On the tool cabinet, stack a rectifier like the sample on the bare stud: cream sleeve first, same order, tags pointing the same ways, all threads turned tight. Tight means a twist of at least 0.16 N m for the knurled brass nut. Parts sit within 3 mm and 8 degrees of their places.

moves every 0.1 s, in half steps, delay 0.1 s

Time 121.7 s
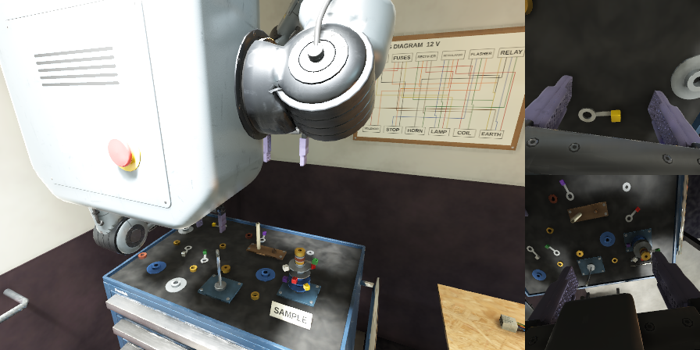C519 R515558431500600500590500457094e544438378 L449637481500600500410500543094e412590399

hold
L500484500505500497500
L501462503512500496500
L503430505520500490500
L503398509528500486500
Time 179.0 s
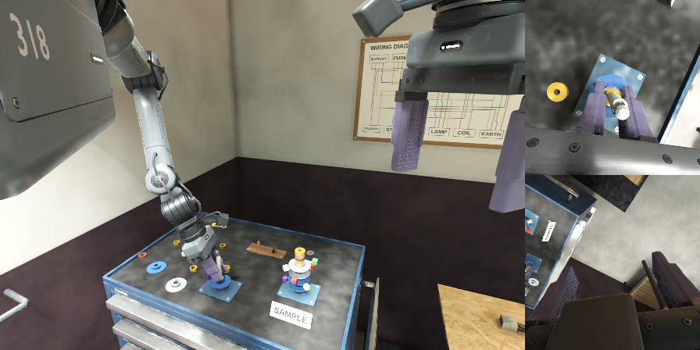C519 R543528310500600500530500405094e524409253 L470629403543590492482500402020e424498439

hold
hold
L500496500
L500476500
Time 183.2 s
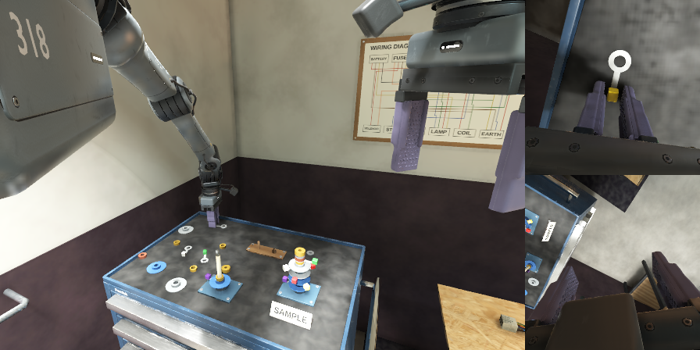C519 R543528310500600500530500405094e524408253 L450638490500600500479500402021e442514434

hold
hold
hold
hold
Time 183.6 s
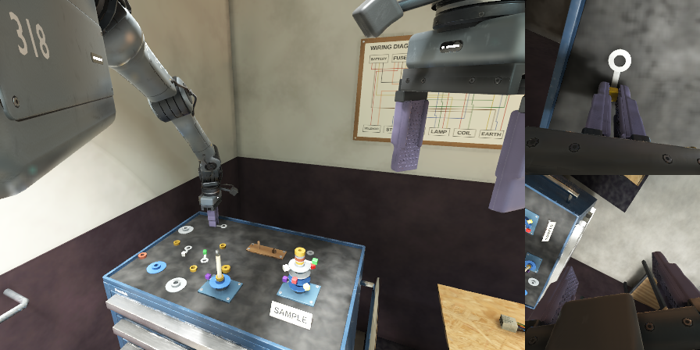C519 R543528310500600500530500405094e524408253 L450638491500600500479500402011e442515433

L500490494500498500500
L503474486500494500500
L504462468500484500500
L509458434498470499500
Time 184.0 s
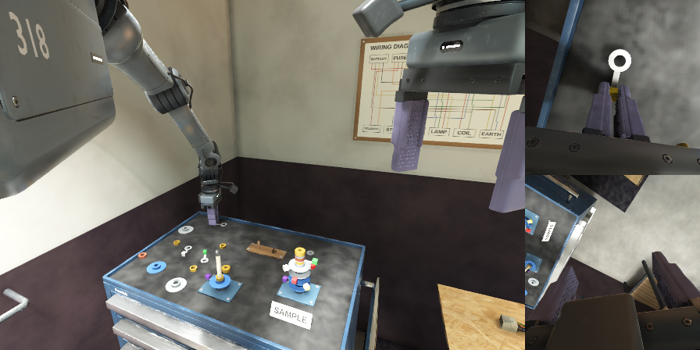C519 R543528310500600500530500405094e524408253 L451635488500600501483501401011e439510436

L515458410498460499500
L520458397500454500500
L520460389498450499500
L519462386498448499500
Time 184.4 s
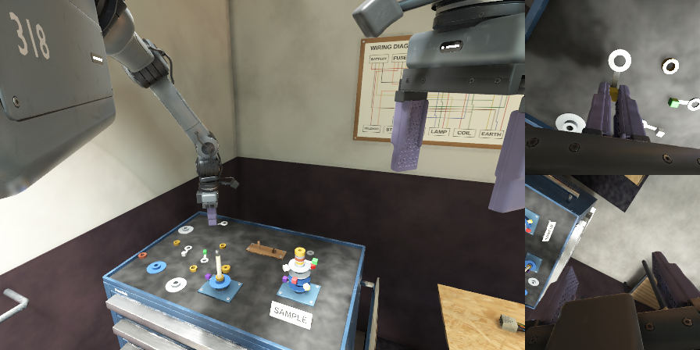C519 R543529310500600500530500405094e524408253 L454625468500600501515501401011e426493440

L519462386497448501500
L519462386498448499500
L520462389498448499500
L518462388498450499500
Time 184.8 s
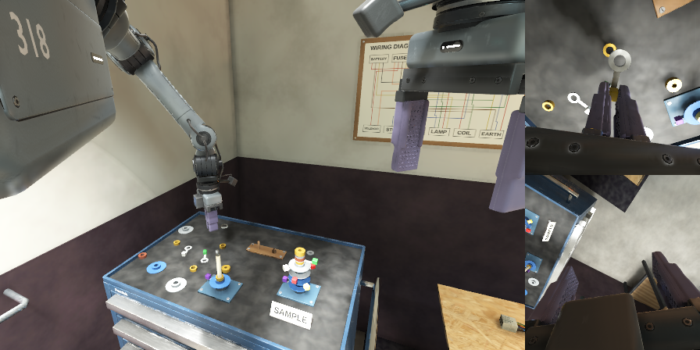C519 R543528310500600500530500405094e524408253 L458616444500600501552501415011e418484440

L520460389500450500500
L516462387499448502500
L520466389498448499500
L520474389498448499500
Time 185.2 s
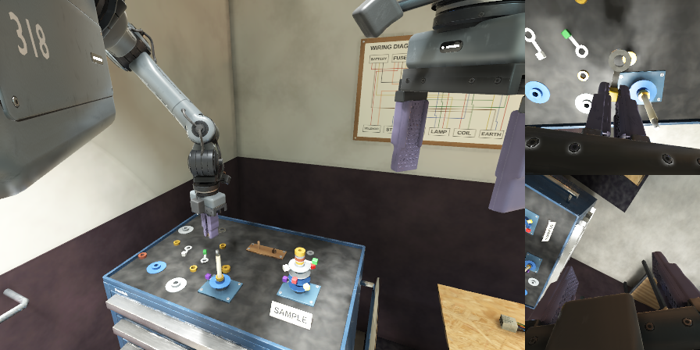C519 R543529310500600500530500405094e524408253 L462608419500600501581500441011e416482440

L518482396500450500500
L515492410500458500500
L512502432499468502500
L508510458497480501500
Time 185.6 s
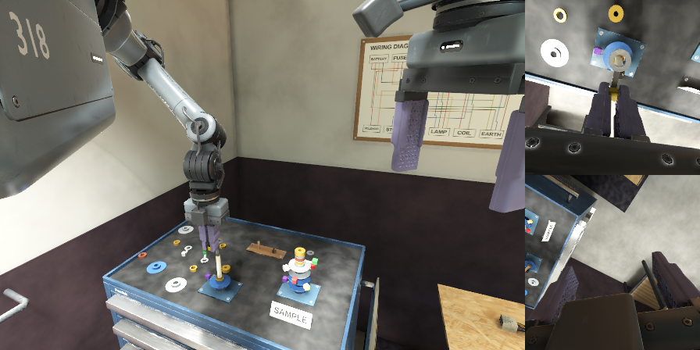C519 R543528310500600500530500405094e524408253 L466604398500600500596500471011e422488441

L503510480498490499500
L498506493500496500500
hold
hold
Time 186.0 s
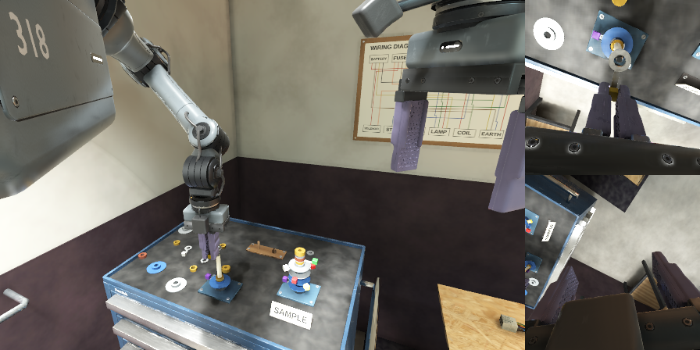C519 R543528310500600500530500405094e524408253 L467606394500600500598500478011e426492441

hold
hold
L501504503489500503500
L501508503477498505500
L503508503475498504500
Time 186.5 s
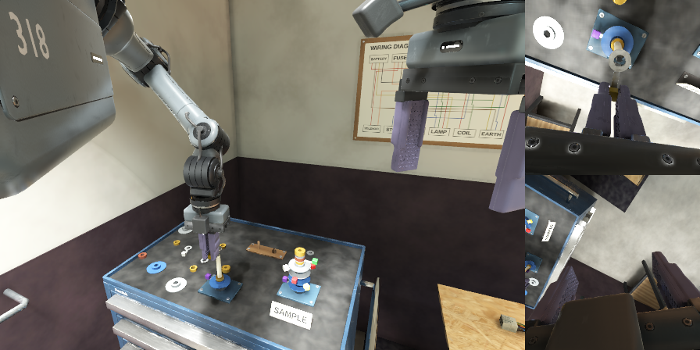C519 R543528310500600500530500405094e524408253 L467607394499600497598500478011e426492441

L503510503478496503500
L504510501487488502500
L506510500496480501500
L510506495500472500500
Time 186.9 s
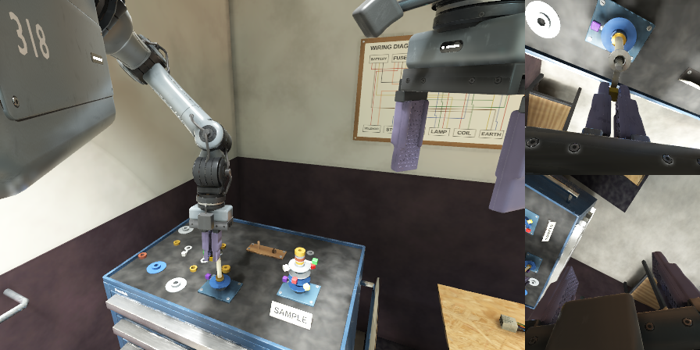C519 R543528310500600500530500405094e524408253 L467609394497598481599500483011e424491441

L511502491502466501500
L511502491500464500500
L513502494500464500500
L513504494506466500500
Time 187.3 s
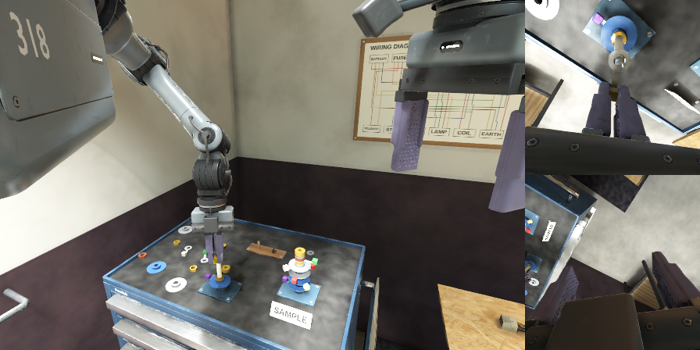C519 R543528310500600500530500405094e524408253 L470610393501598481600500507011e424491440

L510508495514468503500
L507514498521476507500e538526500
L506516502523484508500
L503508503515492505500
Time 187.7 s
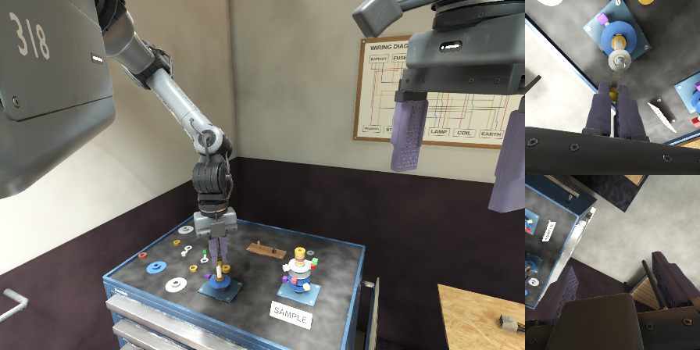C519 R543529310500600500530500405094e524409253 L472611393502600493595500530011e428495440

L501502503
L502500501
hold
L500504500
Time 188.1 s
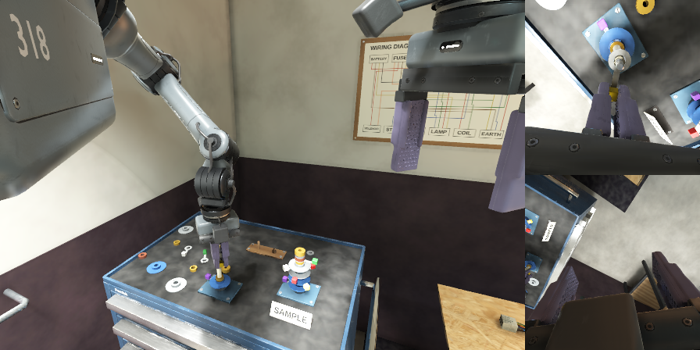C519 R543528310500600500530500405094e524409253 L472613394500600500594500534011e432497440

L499524502
L499546502
L498558499
L500558500
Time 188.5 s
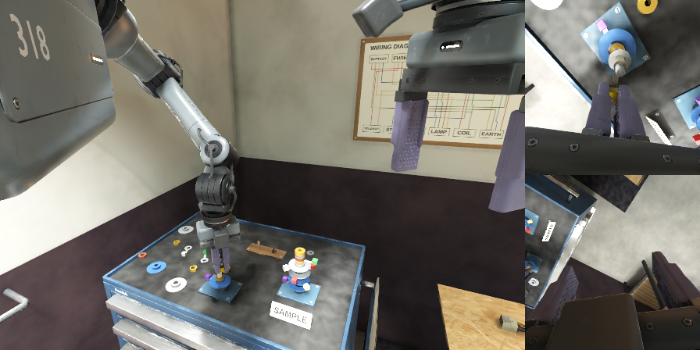C519 R543528310500600500530500405094e524409253 L472618394500600500594500533011e434500439

L500542500
L500526500
hold
hold
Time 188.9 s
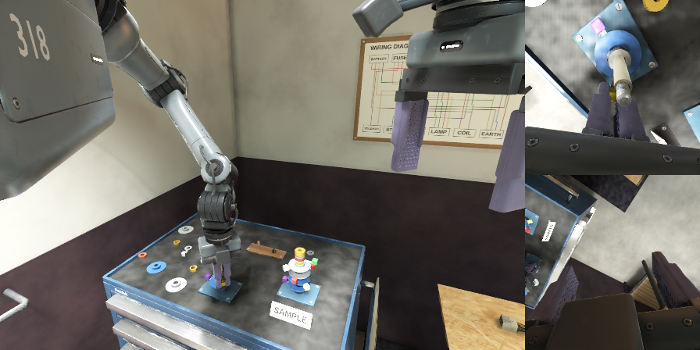C519 R543528310500600500530500405094e524409253 L472627394500600500594500533011e437506438

L500500500
hold
L500500500500500500528
hold
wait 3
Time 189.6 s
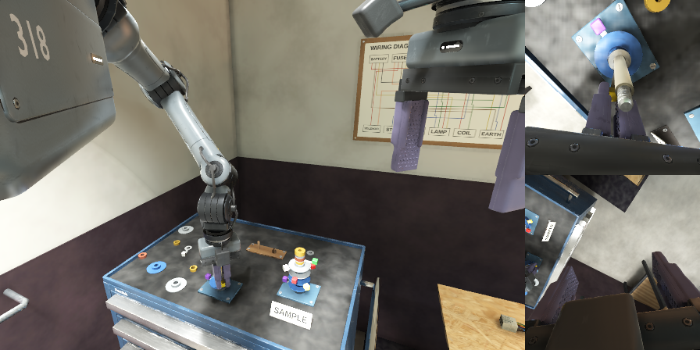C519 R543528310500600500530500405094e524409253 L472628394500600500594500533011e437506438

hold
hold
hold
L500496500
L499478502
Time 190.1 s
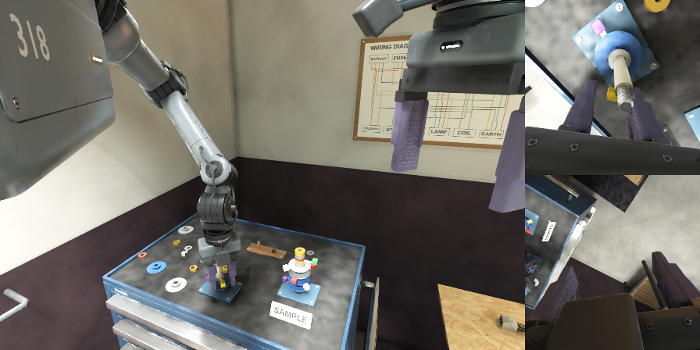C519 R543528310500600500530500405094e524409253 L472628394500600500594500533039e437506438

L497454503
L492424506
L485406508
L471414518
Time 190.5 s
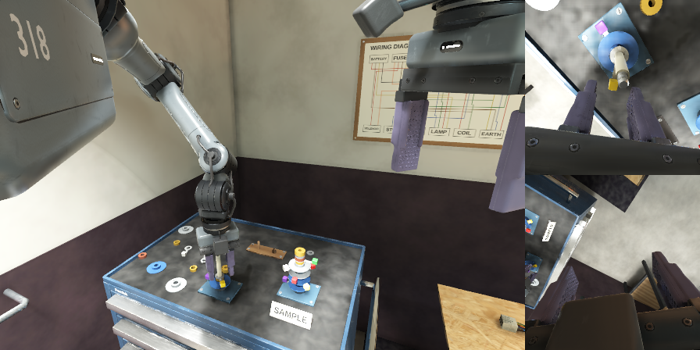C519 R543528310500600500530500405094e524409253 L472618394500600500594500533039e432500439

L455438527
L432474539
L417506548
L408534554
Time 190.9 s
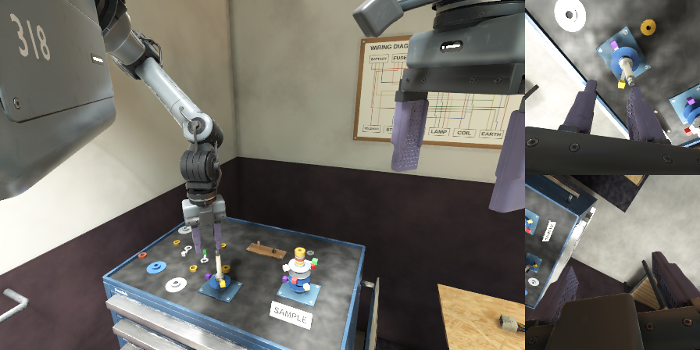C519 R543528310500600500530500405094e524409253 L462604400500600500594500533039e419486440

L407552558
L406560555
L408562556
L410562554
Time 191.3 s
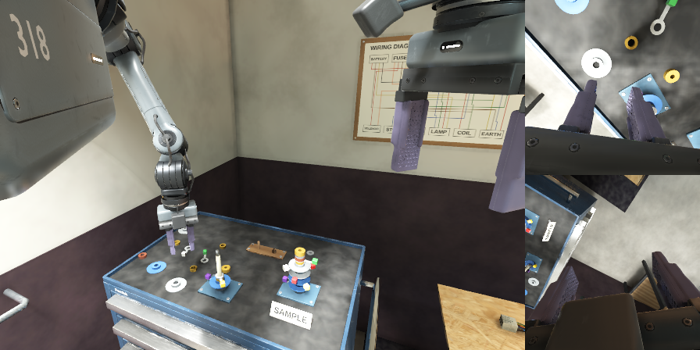C519 R543528310500600500530500405094e524409253 L441614412500600500594500533039e411479439

L413560551
L424550544
L440540535
L458528524
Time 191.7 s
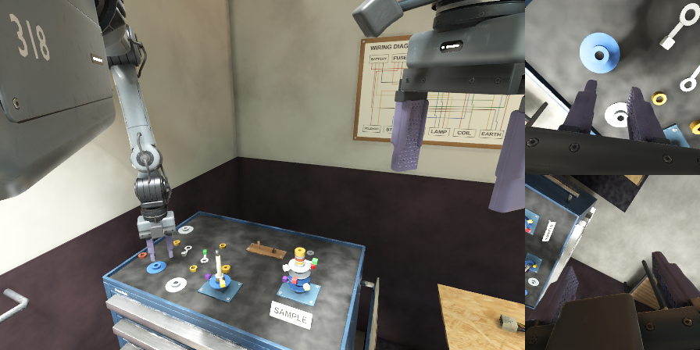C519 R543528310500600500530500405094e524409253 L423627424500600499594500533039e412484439

L474518515
L489508507
L497502501
hold
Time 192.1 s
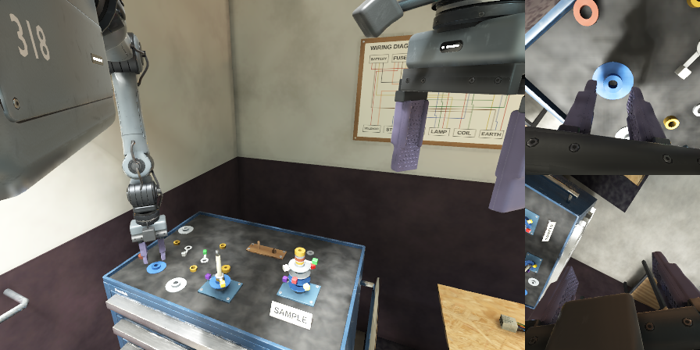C519 R543528310500600500530500405094e524409253 L416632427500600500594500533039e413487439

hold
L499516502502500501496
L499530504
L500530500
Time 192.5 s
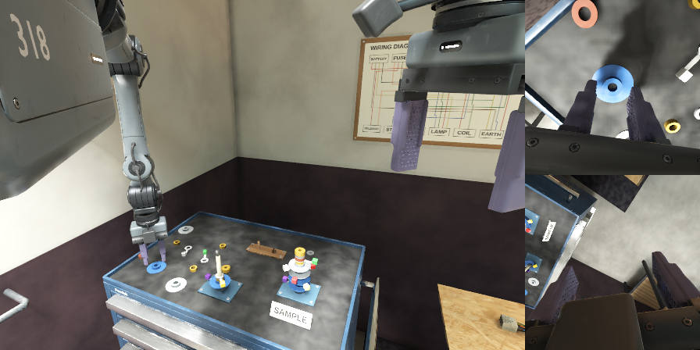C519 R543529310500600500530500405094e524409253 L416634428500600500594500533039e413488439

L499520502
L501510503
L502504501
hold
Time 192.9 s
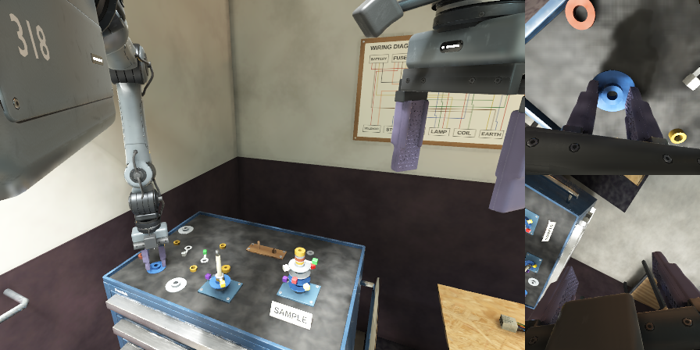C519 R543528310500600500530500405094e524409253 L416638428500600500594500533035e415493438

hold
hold
hold
L500500500500500500465
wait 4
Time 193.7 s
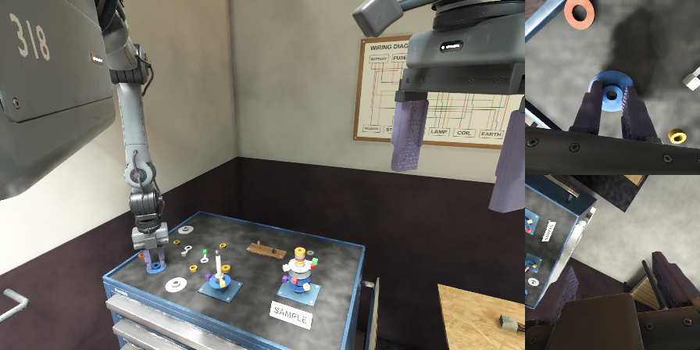C519 R543528310500600500530500405094e524409253 L416638428500600500594500533025e415493438

hold
L503488497
L510470495
L532452487
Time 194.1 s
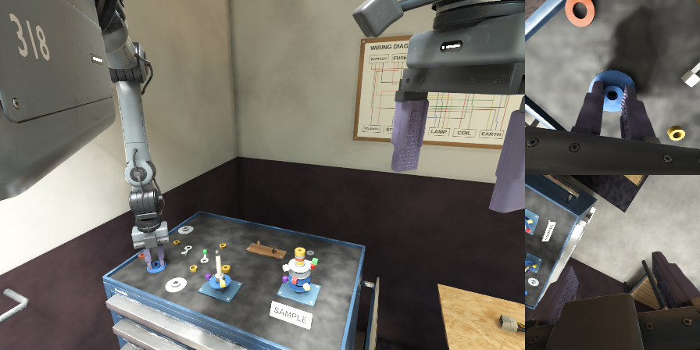C519 R543528310500600500530500405094e524409253 L417636427500600500594500533024e415492438

L562440472
L583436460498502499500
L592436457
L595436456
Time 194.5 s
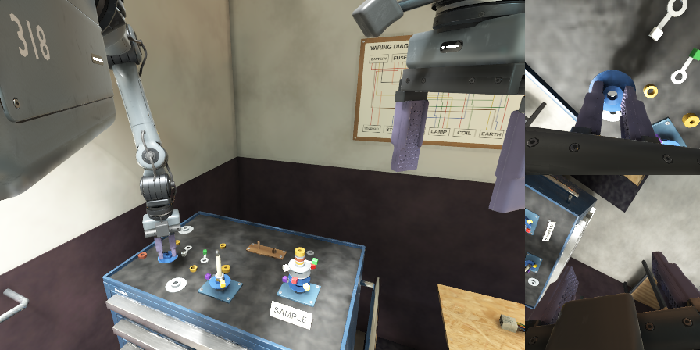C519 R543529310500600500530500405094e524409253 L431623421500600500595500533024e412482439

L597436454500502500500
L597438456
L597442456
L590456458499502502500
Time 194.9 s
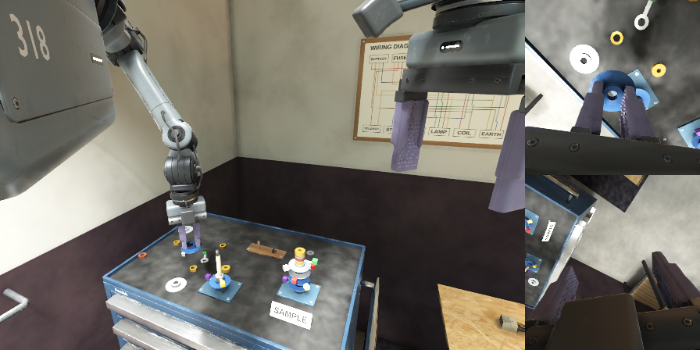C519 R543529310500600500530500405094e524409253 L452609411500600500595500532024e412479439

L578478463
L560496471500502500500
L535508482e537524504
L515510492
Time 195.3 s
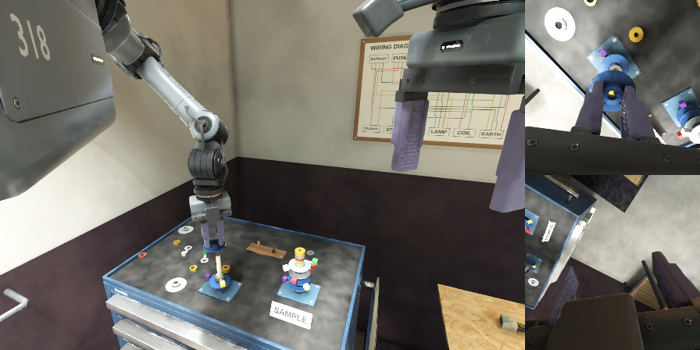C519 R543528310500600500530500405094e524409253 L468605404500600500595500530024e421487440

L507506498
hold
hold
hold
L499508502489500496500
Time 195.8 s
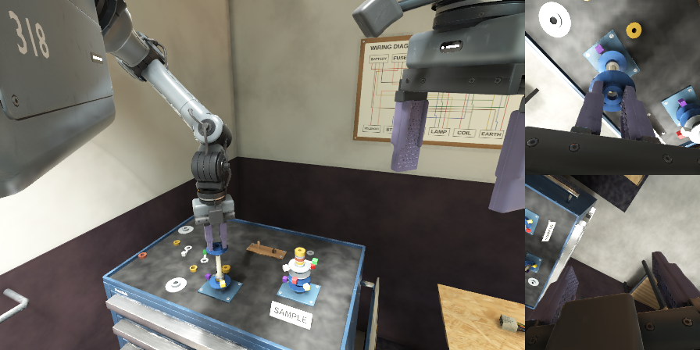C519 R543529310500600500530500405094e524408253 L469606403500600500595500530024e424489441

L499516504477500492500
L496518505475498492500
L497518501479494493500
L499514502487488496500
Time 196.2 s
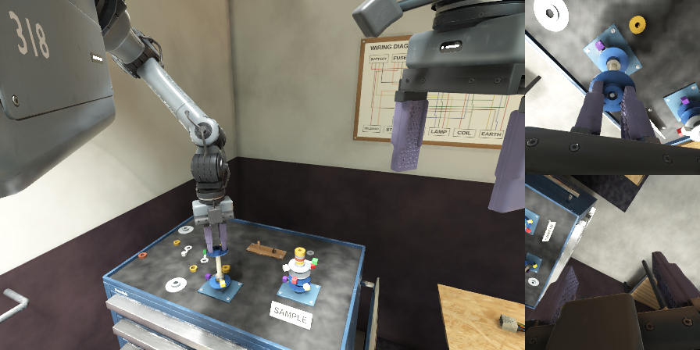C519 R543529310500600500530500405094e524408253 L469609404504599487595500531024e420486440

L499512502496480499500
L501506498500472500500
L504502495502466501500
L504500493502464501500
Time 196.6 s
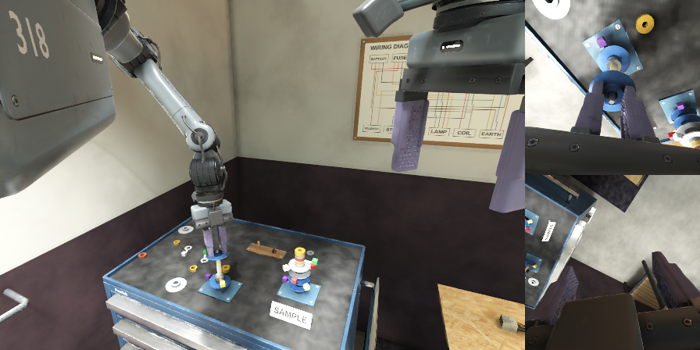C519 R543528310500600500530500405094e524408253 L469611404508598482590500544024e419486440

L504500493500464500500
L504502493505466504500
L504504495509468509500
L501504496514476515500
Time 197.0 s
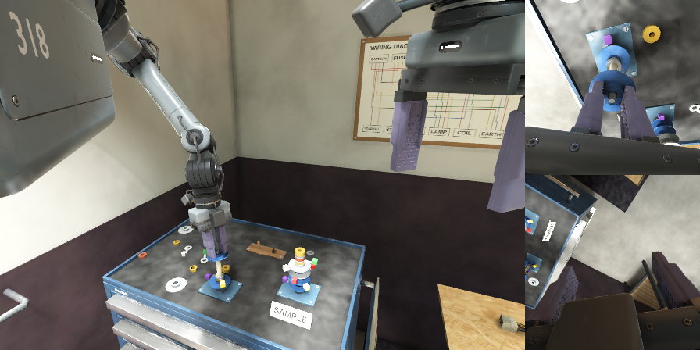C519 R543529310500600500530500405094e524408253 L469611403510599489574500567024e419487440

L501504498517484518500
L502502501513492513500
hold
hold
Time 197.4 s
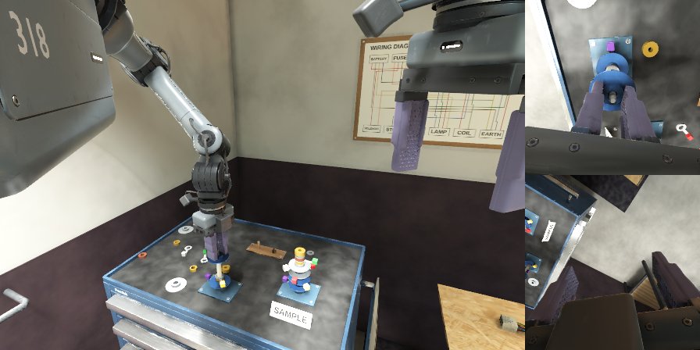C519 R543528310500600500530500405094e524408253 L469612403500600500564500576024e426492440

hold
L500524500
L499548502
L500556500
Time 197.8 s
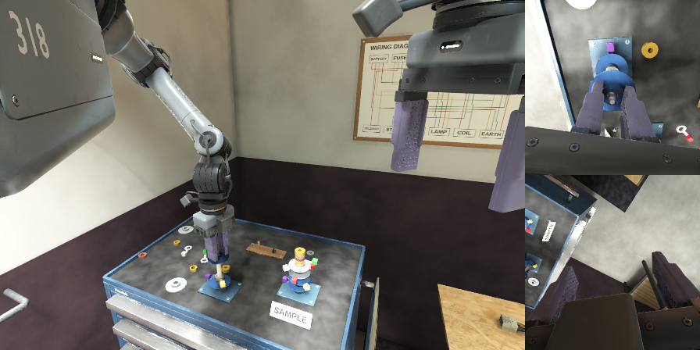C519 R543528310500600500530500405094e524408253 L469614403500600500565500576024e427494440

L499552502
L500540500
L500526500
hold
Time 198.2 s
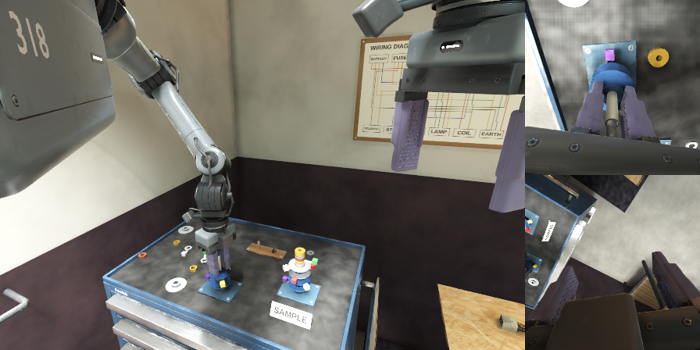C519 R543528310500600500530500405094e524408253 L469625403500600500565500576024e431500439

L500502500
hold
hold
L500500500500500500511
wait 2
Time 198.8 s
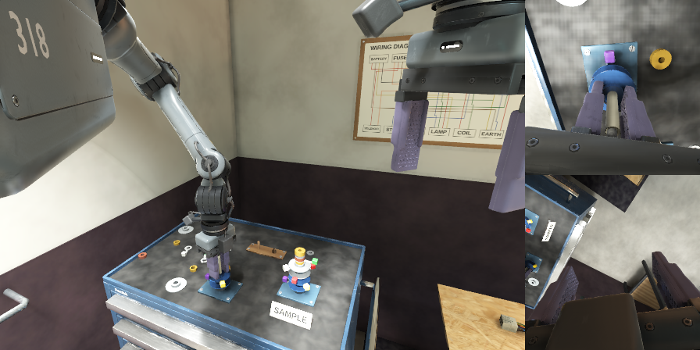C519 R543528310500600500530500405094e524408253 L469627403500600500565500576024e431501439

hold
hold
hold
L500488500
L500466500
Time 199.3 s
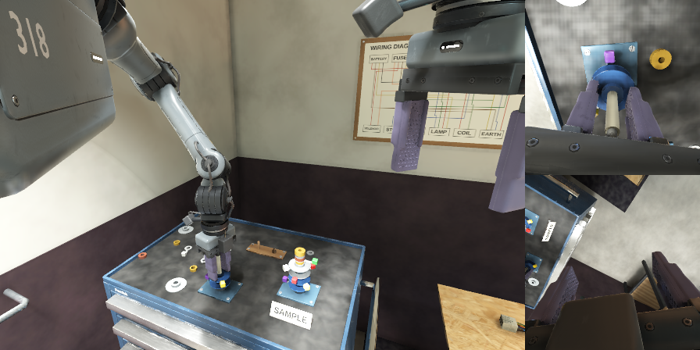C519 R543528310500600500530500405094e524408253 L469627403500600500565500576035e431501439

L499444502
L497426503
L491432508
L484458516
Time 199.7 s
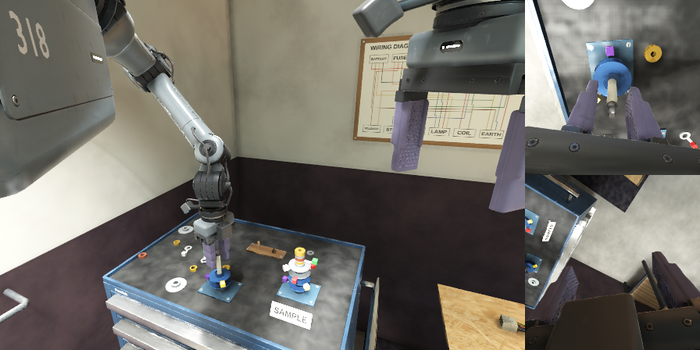C519 R543528310500600500530500405094e524408253 L469615404500600500565500576035e426494440

L470496526
L453532541
L438560553
L434574558
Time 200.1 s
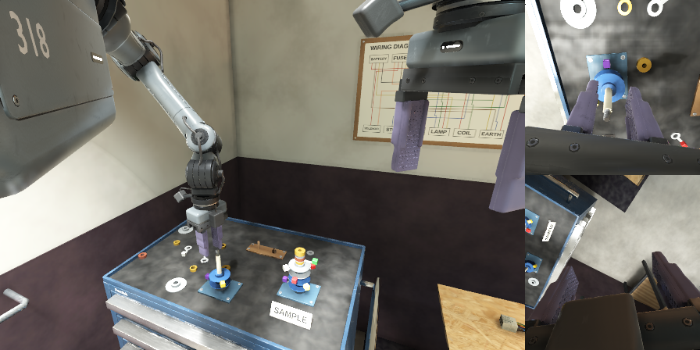C519 R543528310500600500530500405094e524408253 L462613410500600500565500576035e420488440

L438570553
L447560546
L463544536
L476528522
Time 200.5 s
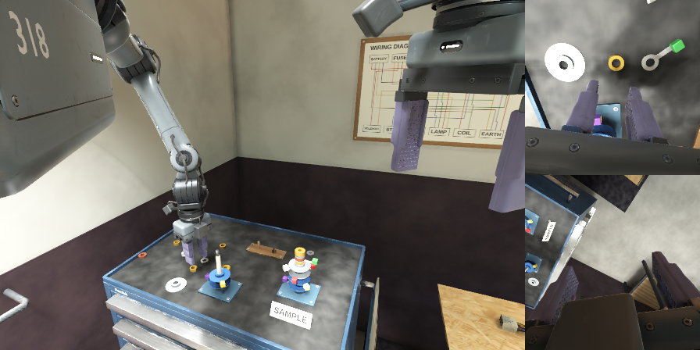C519 R543528310500600500530500405094e524408253 L449628421500600500565500576035e419491440

L488514511500500500500
L494506504
hold
hold
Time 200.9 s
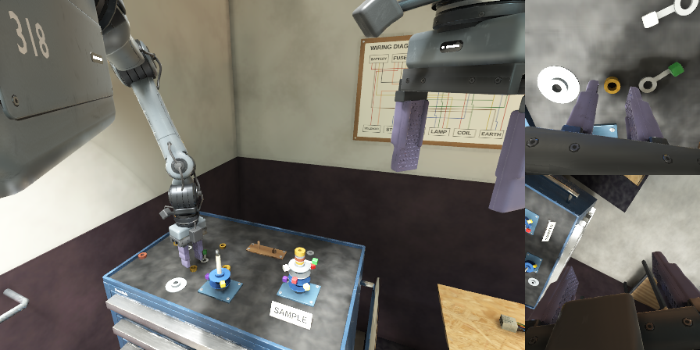C519 R543528310500600500530500405094e524408253 L445632424500600500565500576035e420493439

hold
L501516498500500500496
L501530498e522526499
L501530498
L503520503
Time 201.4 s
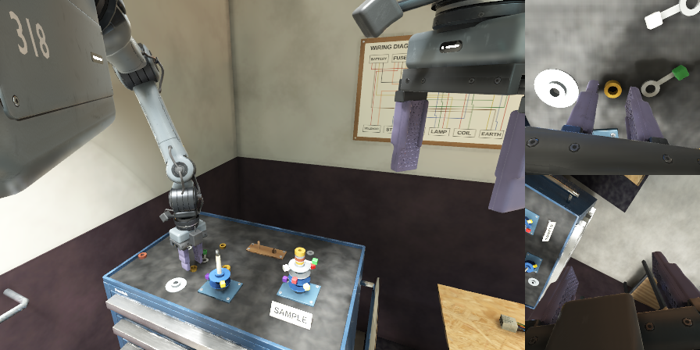C519 R543529310500600500530500405094e524408253 L445636424500600500565500576035e422495439

L498512499
hold
hold
hold
